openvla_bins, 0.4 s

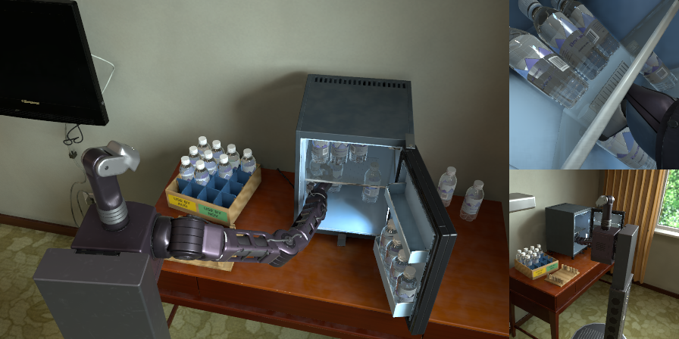R 218 -5 1832, -38 -62 68, 92 -28 27, 41, tips 12 12 105, 20 66 105, 5 66 105, -8 34 55, -18 33 50. Base. Camera 1425, -3 -75 -66

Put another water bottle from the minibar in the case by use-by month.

128 128 130 128 128 128 82 128 132 128 128 123 128 128 124 128 128 128 128 128 128 128 128 128 128
